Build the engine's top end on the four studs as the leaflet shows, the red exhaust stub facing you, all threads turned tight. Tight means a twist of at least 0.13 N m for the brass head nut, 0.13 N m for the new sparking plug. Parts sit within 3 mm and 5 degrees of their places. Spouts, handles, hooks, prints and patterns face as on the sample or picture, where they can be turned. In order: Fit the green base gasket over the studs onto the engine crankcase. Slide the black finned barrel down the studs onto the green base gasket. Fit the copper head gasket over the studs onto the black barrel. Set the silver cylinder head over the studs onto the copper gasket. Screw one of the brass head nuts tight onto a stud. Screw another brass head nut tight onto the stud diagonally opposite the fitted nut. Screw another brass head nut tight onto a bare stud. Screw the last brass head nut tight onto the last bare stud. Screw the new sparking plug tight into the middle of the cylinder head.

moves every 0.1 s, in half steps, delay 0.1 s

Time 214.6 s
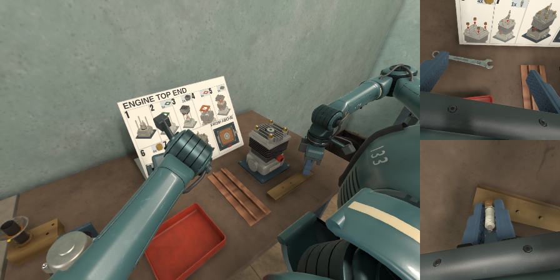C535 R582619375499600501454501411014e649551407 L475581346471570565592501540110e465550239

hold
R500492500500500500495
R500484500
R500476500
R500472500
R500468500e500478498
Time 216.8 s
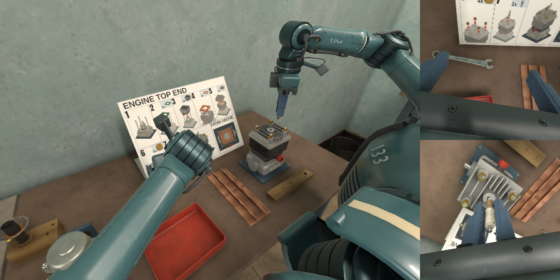C535 R552568389500600501483501401014e624527403 L475581346471570565592501540110e465549239

R493528504
R500514500500500500500
hold
hold
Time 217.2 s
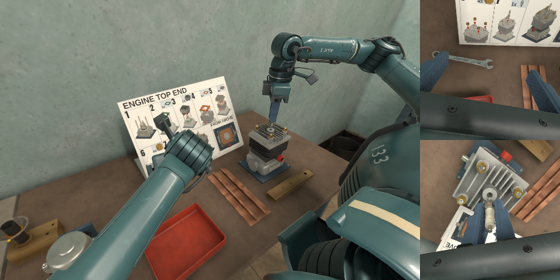C535 R549574390499600501484501401014e623530404 L475581346471570565592501540110e465549239

R500506500
R500512500
R502516500500500498500
R502516500
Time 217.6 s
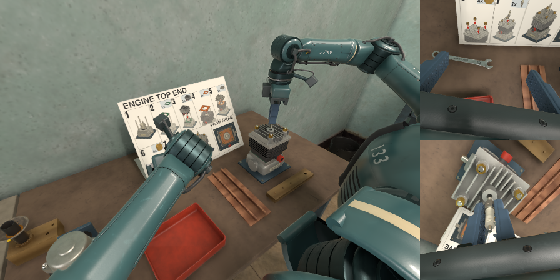C535 R549576390499600502484501401014e623531405 L475581346471570565592501540110e465549239

R500514500
R500510500
R500508500
R500508500
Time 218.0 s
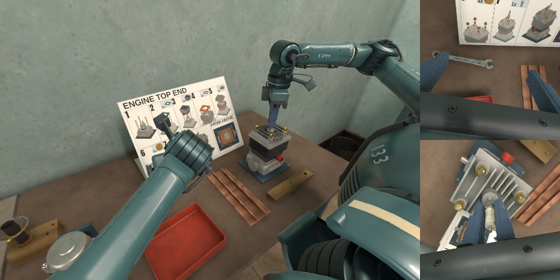C535 R549579390500600502484502401014e623532405 L475581346471570565592501540110e465549239

hold
hold
hold
R500502500
R500506500
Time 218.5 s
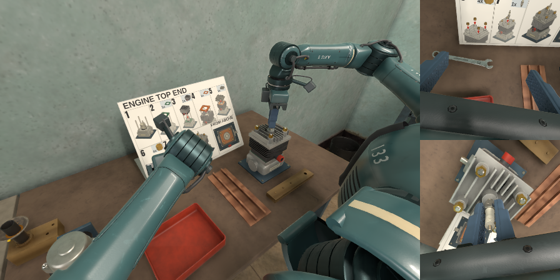C535 R549580390500600502484502401014e623532405 L475581346471570565592501540110e465549239

R500508498
R500506498500508500500
R500504500500544500500e503490497
R500504500500586500500
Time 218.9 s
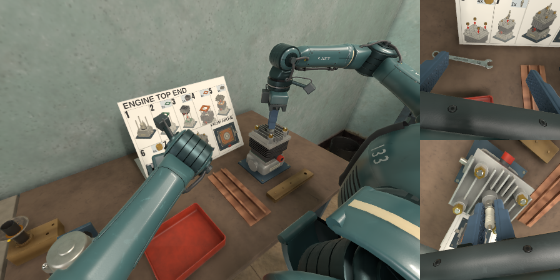C535 R549580390500600502479502402014e623533405 L475581346471570565592501540110e465549239

R500504500500608500500
R500504500500612500500
R500504498500612500500e501480494
R500504498500612500500
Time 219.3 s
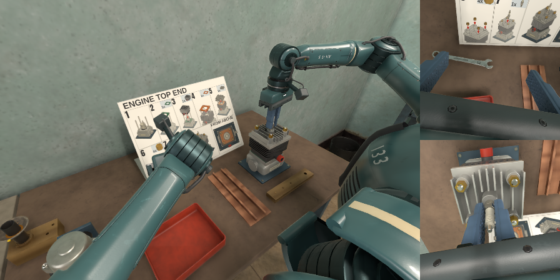C535 R549580390500600501418500443014e623530404 L475581346471570565592501540110e465550239

R500504498500612500500
R500504498500612500500e500480492
R500504498500612500500
R498504500500612500500
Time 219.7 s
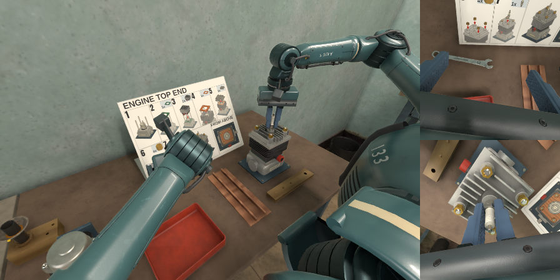C535 R550581390499600501404499530014e624524402 L475581346471570565592501540110e465549239

R498504500500612500500
R498504500500612500500e499474487
R498504500500612498500
R498504500500612498500
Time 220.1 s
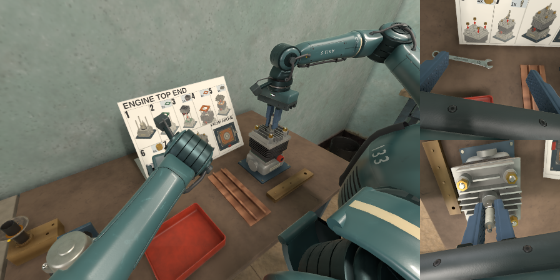C535 R550581390500600501455499589014e624520400 L475581346471570565592501540110e465550239

R498504500500612500500
R498502500500612500500
R498502500500612500500e496470483
R498502500500612500500
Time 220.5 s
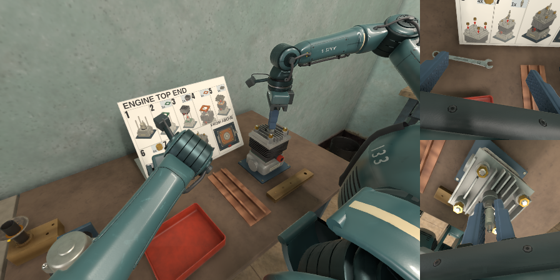C535 R550581390499600501533500594014e624515397 L475581346471570565592501540110e465550239

R498502501500612500500
R498502501500610500500
R498502501500610498500
R498502501500612500500e490468475
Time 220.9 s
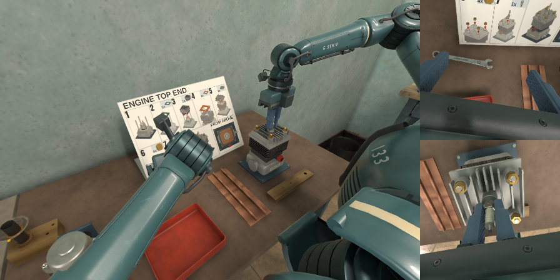C535 R550581390499600501591500542014e623510394 L475581346471570565592501540110e465549239

R498502501502612500500
R500502502502612499500
R500502502500612500500
R500502502500612500500e494484484
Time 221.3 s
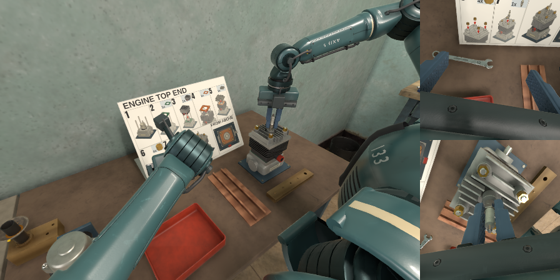C535 R550581390499600501593501463014e621503388 L475581346471570565592501540110e465549239

R500502502500610500500
R500502502500604500500
R500502502500566500500
R500502502500526500500
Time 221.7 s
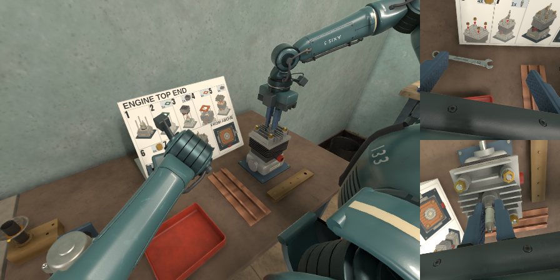C535 R549581390499600501549501413014e620500384 L475581346471570565592501540110e465550239

hold
hold
R500502502500496500510
R500502502500488500509
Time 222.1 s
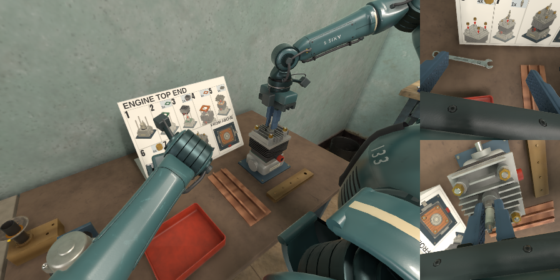C535 R549581390499600501547501412017e619499384 L475581346471570565592501540110e465550239

R500502500500452500500
R500500498500412500500
R500500500500392500500
R500500502500388500500
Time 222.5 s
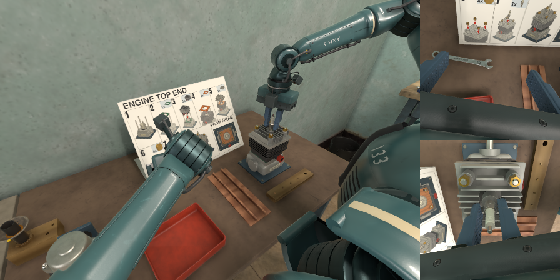C535 R549581390499600501585501448023e621504389 L475581346471570565592501540110e465550239

R500500500500388500500
R500500498500390500500
R500500500500390500500
R500502500500388500500e504524517
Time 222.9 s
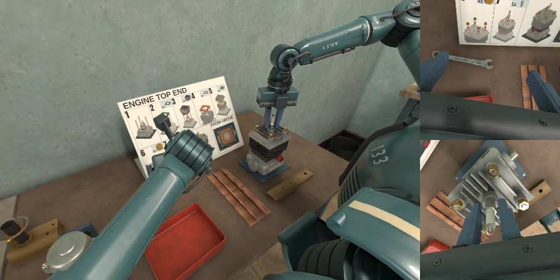C535 R549581390499600501597500525023e623511395 L475581346471570565592501540110e465550239

R500502500500388500500
R500500498500390500500
R500500500500390500500
R500500500500388500500e503522513
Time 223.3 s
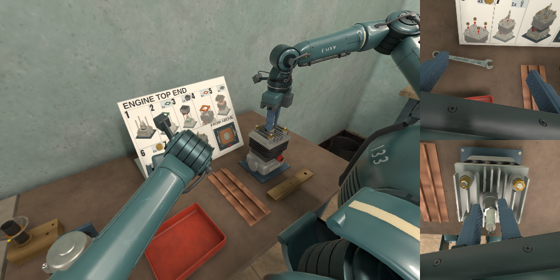C535 R549581390500600501549499587023e623516398 L475581346471570565592501540110e465550239

R500500500500388500500
R500500500500388500500
R500502500500390500500
R500502500500390500500e499520510
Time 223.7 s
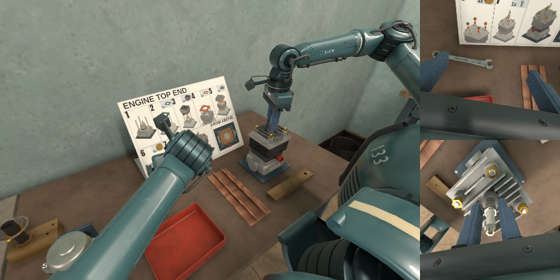C535 R549581390500600501481499598023e623520400 L475581346471570565592501540110e465549239

R500500500498388500500
R500500500500388500500
R500502500500390500500e500516506
R500500500500390500500
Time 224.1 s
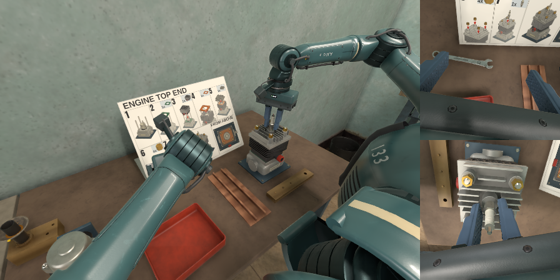C535 R549581390499600501416499554023e623525402 L475581346471570565592501540110e465549239

R500500500500388500500
R500500500500388500500
R500502500500388500500
R500500500500388498500e499512504
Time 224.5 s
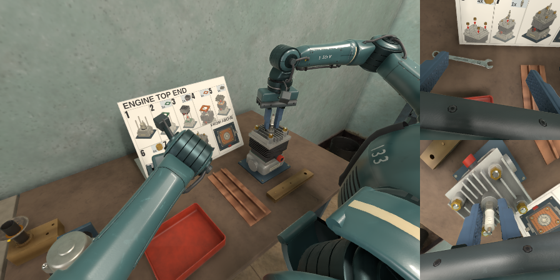C535 R549581390499600501403500477023e623529404 L475581346471570565592501540110e465549239

R500500500500390498500
R500500500500398500487
R500502500498436500500
R500500500500484500500
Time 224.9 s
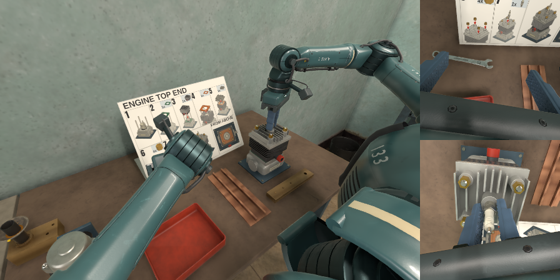C535 R549581390499600501446501416015e623533405 L475581346471570565592501540110e465549239

R500500500500542500500
R500500500500586500500e501482494
R500500500500608500495
R500500500500612500500
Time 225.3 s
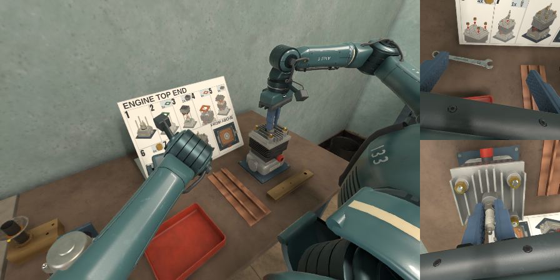C535 R549581390500600502418501443014e623531405 L475581346471570565592501540110e465550239

R500500500500612500500
R500500500500612500500e500476492
R500500500500612500500
R500500500500610500500
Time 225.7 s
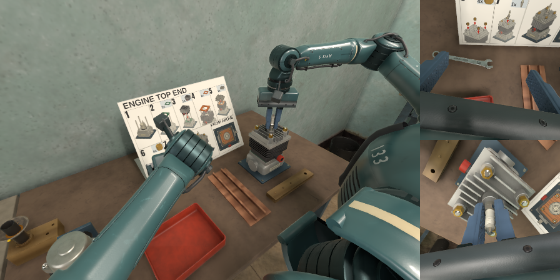C535 R550581390500600501402499520014e623528403 L475581346471570565592501540110e465550239

R500500500500610500500
R500500500500612500500
R500500500500612500500e499476489
R498500500500612500500
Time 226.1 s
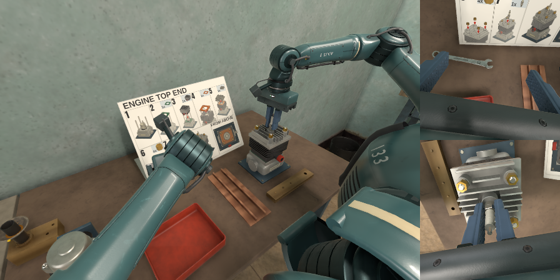C535 R550581390499600501455499589014e624522401 L475581346471570565592501540110e465549239

R498500500500612500500
R498500500500610500500
R500500500500610500500e498474485
R500500500500612500500
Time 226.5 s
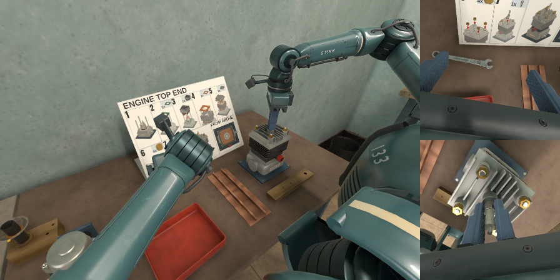C535 R550581390499600501533499594014e624518399 L475581346471570565592501540110e465550239

R498500500500612500500
R498500500500612500500
R498500500500610500500e494470482
R500500502500612500500
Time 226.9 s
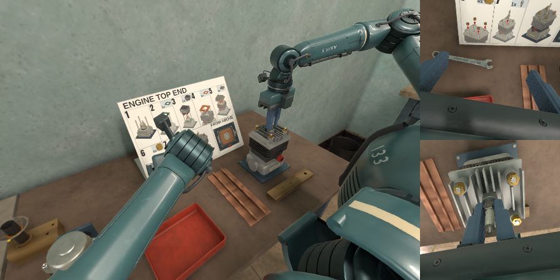C535 R550582390499600501591500541014e623512396 L475581346471570565592501540110e465549239

R500500502500612500500
R500500502500612500500
R500500502500610500500
R500500502500610500500e489466470
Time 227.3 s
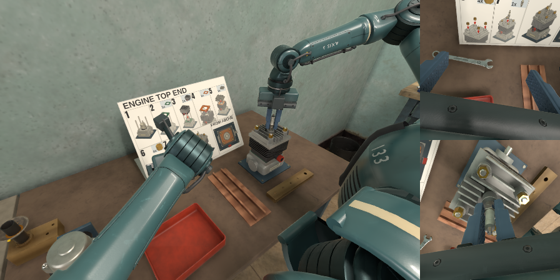C535 R550582390499600501593501463014e622506391 L475581346471570565592501540110e465549239

R500500502500612500500
R500500502500604500500
R500500502500566500500
R500500502500526500500
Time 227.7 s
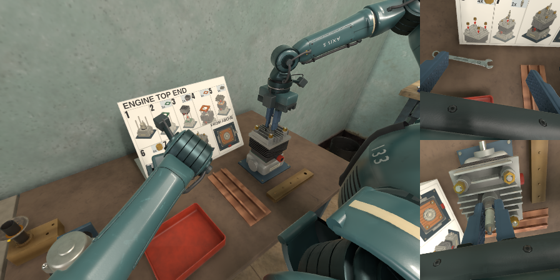C535 R550582390499600501552501414014e620501386 L475581346471570565592501540110e465549239

hold
hold
R500500502500496500510
R500500502500488500509
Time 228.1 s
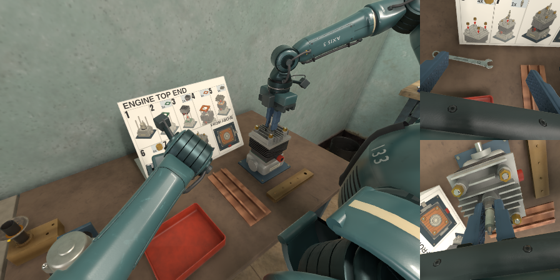C535 R549582390499600501547501412019e620500386 L475581346471570565592501540110e465549239

R500500500500452500500
R500500498500412500500
R500500498500392500500
R500500500500390500500
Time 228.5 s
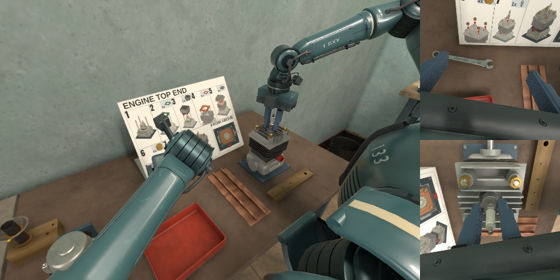C535 R549582390499600501585501448023e621505390 L475581346471570565592501540110e465549239

R500500500500390500500
R500500500500388500500
R500500500500388500500e504524517
R500500500500390500500
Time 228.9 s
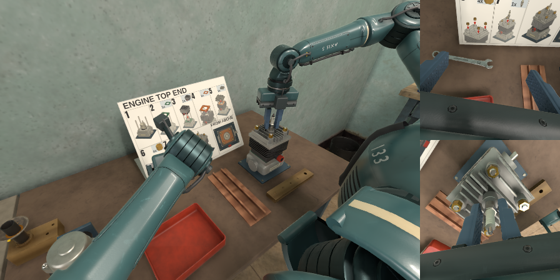C535 R549582390499600501597500525023e623511395 L475581346471570565592501540110e465549239

R500500500500390500500
R500500500500388500500
R500500500500388500500
R500500500500388500500e501522511
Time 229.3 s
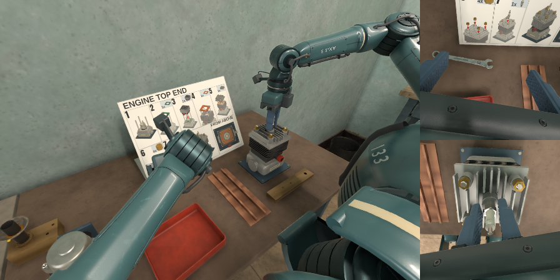C535 R549581390500600501558499582023e623516398 L475581346471570565592501540110e465549239

R500502500500388500500
R500500500500390500500
R500500500500390500500
R500500500500388500500e500516508
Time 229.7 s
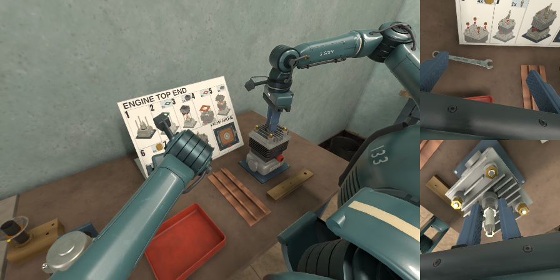C535 R549581390500600501471499596023e624522401 L475581346471570565592501540110e465550239

R500500500500388500500
R500500498500390500500
R500500500498390500500
R500500500498388500500e498520508
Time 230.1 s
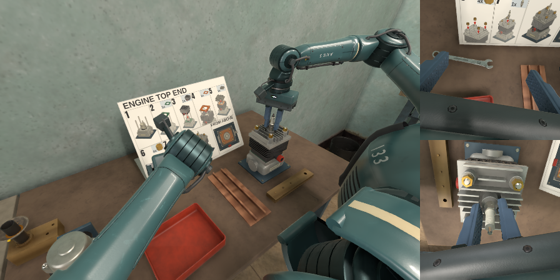C535 R549581390500600501411499546023e623526403 L475581346471570565592501540110e465549239

R500500500500388500500
R500500500500388500500
R500500500500388500500e499512504
R500500500500390500500
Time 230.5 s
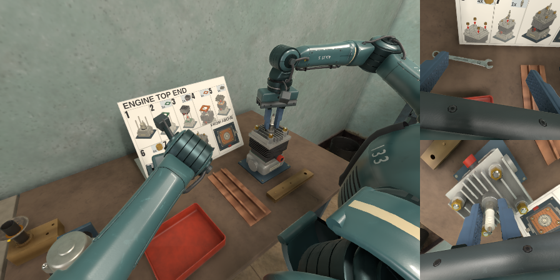C535 R549581390500600501406500467023e623530404 L475581346471570565592501540110e465549239

R500500500500390500500
R500500500500396500486
R500500500500434500500
R500500500500484500500
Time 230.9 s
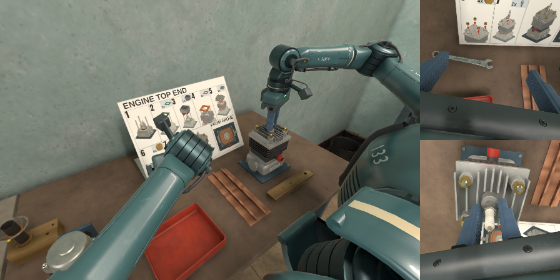C535 R549581390499600501445501417023e623533405 L475581346471570565592501540110e465549239

R500500500500544500500
R500500500500588500500e501482494
R500500500500608500500
R500500500500610500500
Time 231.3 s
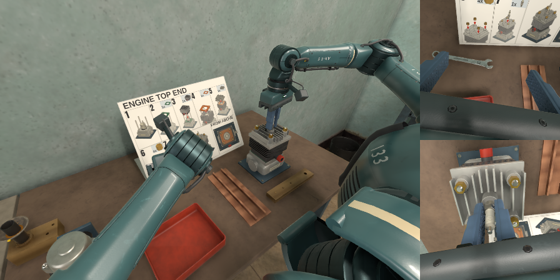C535 R549581390499600501412500452014e623531404 L475581346471570565592501540110e465550239

R500500500500610500494
R500500500500612498504e500480494
R500500500500612500500
R500500500500612500500
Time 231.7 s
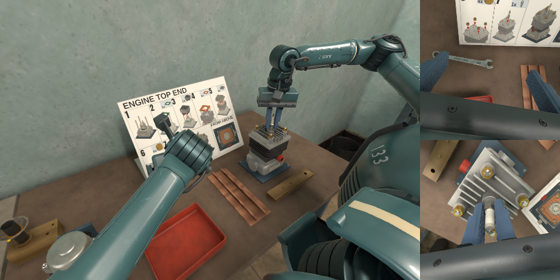C535 R550581390500600501402500520014e623528404 L475581346471570565592501540110e465550239

R500500500500612500500e501476490
R500500500500612500500
R498500500500610500500
R498500500500610500500
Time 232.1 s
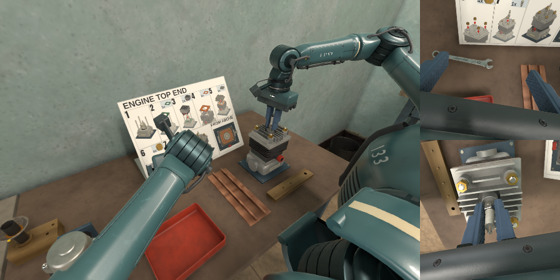C535 R550581390500600501455499589014e624523402 L475581346471570565592501540110e465550239

R498500500500612500500e499476489
R498500500500612500500
R498500500500612500500
R498500500500612500500e498474485
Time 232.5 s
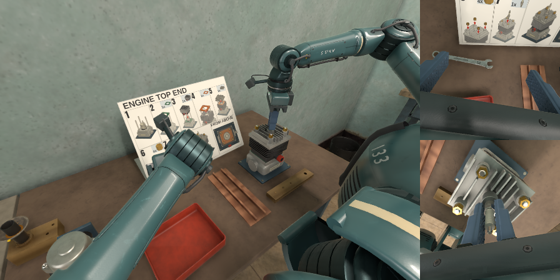C535 R550581390499600501533499594014e624518399 L475581346471570565592501540110e465549239

R498500500500610500500
R498500500500610500500
R498500501500612500500
R498500501500612500500e493470480
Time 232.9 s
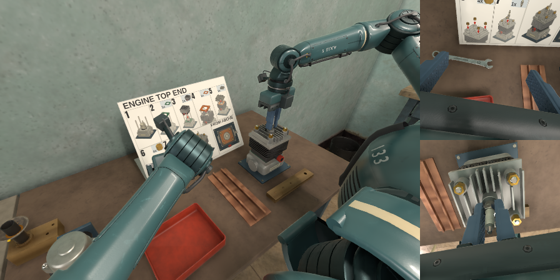C535 R550582390499600501586500550014e623514397 L475581346471570565592501540110e465549239

R500500502500612500500
R500500502500610500500
R500500502500610498500
R500500502500612498500
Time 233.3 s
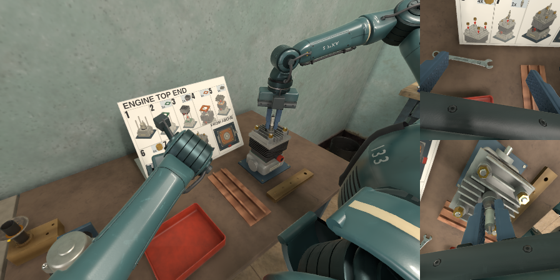C535 R550582390499600501593501464014e622507392 L475581346471570565592501540110e465549239

R500500502500612500500e488466468
R500500502502604500500
R500500502502566500500
R500500502500526500500
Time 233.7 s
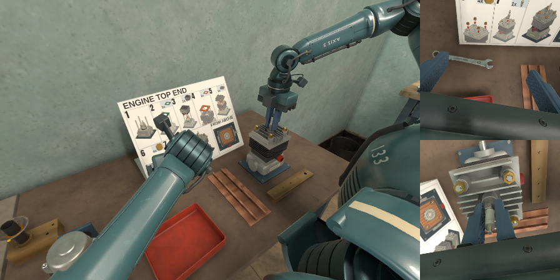C535 R550582390499600501549502413014e620501386 L475581346471570565592501540110e465550239

hold
hold
R500500502500496500510
R500500502500488500508
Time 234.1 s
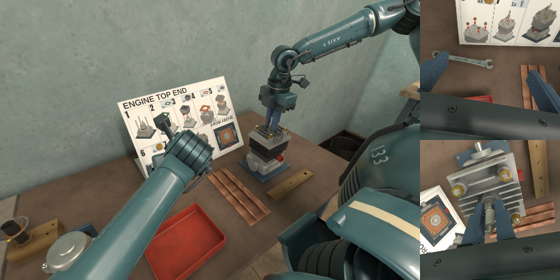C535 R549582390499600501547501412021e620501386 L475581346471570565592501540110e465550239

R500500500500452500500
R500500498500412500500
R500502498500392500500
R500500500500390500500
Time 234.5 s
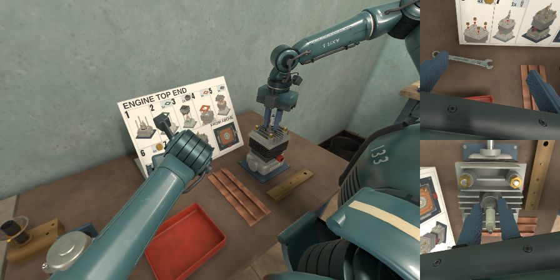C535 R549582390499600501585501448022e621505390 L475581346471570565592501540110e465550239

R500500500500390500500
R500500500500388500500
R500500500500388500500e504524517
R500500500500390500500
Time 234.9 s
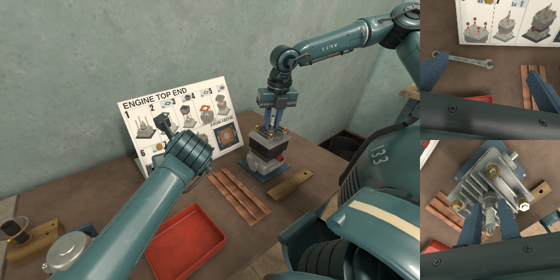C535 R549582390499600501597500525022e623512395 L475581346471570565592501540110e465550239

R500500500500390500500
R500500500500388500500
R500500500500388500500
R500500500500388500500e501520511
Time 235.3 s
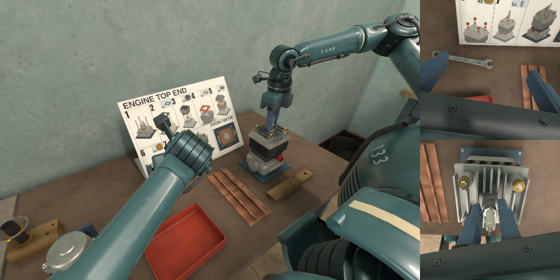C535 R549581390500600501549499587022e623518399 L475581346471570565592501540110e465550239

R500500500500390500500
R500500500500390500500
R500502500500388500500
R500500500500388500500e499520510
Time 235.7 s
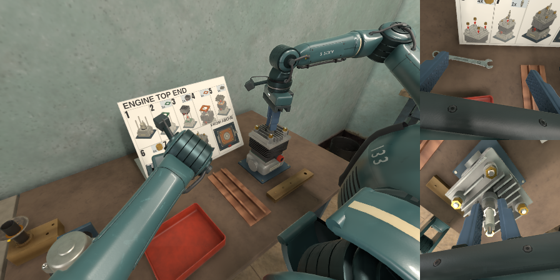C535 R549581390500600501481499598022e623521401 L475581346471570565592501540110e465550239

R500500500500388500500
R500500498498390500500
R500500500498390500500e499518506
R500500500500388500500
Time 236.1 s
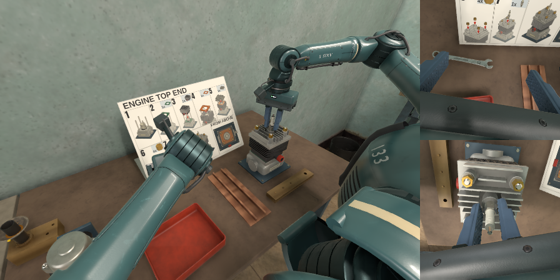C535 R549581390500600501411499546022e623527403 L475581346471570565592501540110e465549239

R500500500500388500500
R500500500500388500500
R500500500500390500500e499514506
R500500500500390500500
